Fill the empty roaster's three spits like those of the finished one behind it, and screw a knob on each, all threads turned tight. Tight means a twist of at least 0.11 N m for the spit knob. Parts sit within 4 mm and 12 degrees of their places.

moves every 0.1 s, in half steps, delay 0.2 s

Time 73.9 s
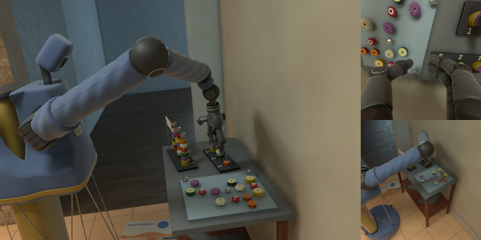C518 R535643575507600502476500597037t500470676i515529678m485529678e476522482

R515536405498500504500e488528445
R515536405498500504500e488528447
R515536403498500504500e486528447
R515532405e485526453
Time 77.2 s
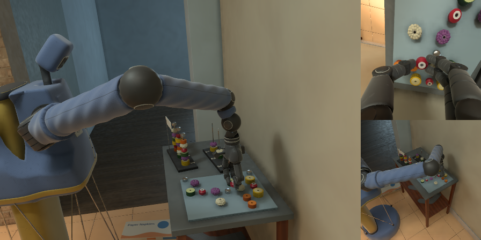C518 R544661532501600500476500597021t500477675i515521678m485521677e471538456

R502446594e524478566
R501444596e521478570
R501444596e521478574
R501444598e519478575
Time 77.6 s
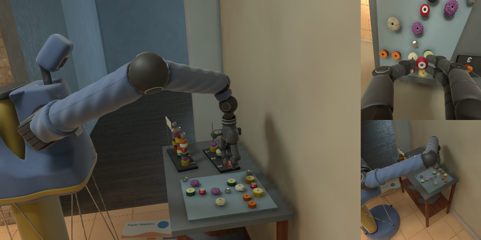C518 R545649553500600500476500597021t500477675i515521678m485521677e475531470

R499446596e515474577
R501446596e504454588
R501446596e502454592
R501450600e506474587
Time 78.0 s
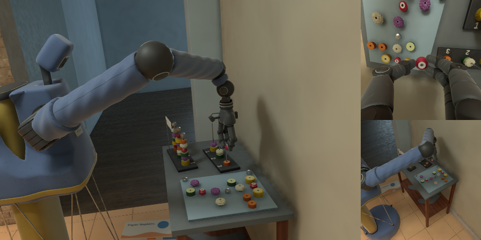C518 R545637574500600500476500597021t500477675i515521678m485521678e479525487

R499460598e510490585
R502476592e510500581
R500490582e513508571
R498506554e513514545
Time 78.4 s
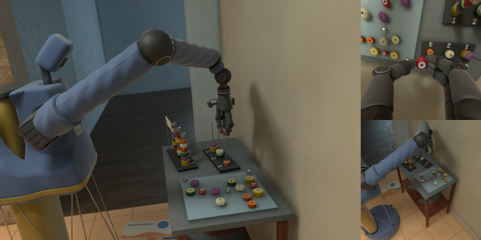C518 R546628596500600500476500597021t500477675i515521678m485521677e479517508

R498514526
R497510508
hold
R498498502
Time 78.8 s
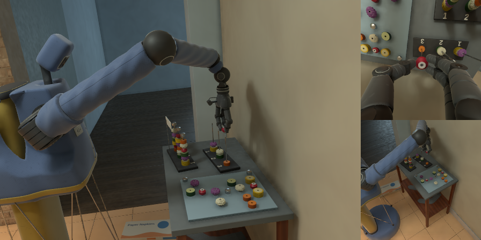C518 R546630606500600500476500597021t500477675i515521678m485521677e481518518

hold
hold
hold
hold
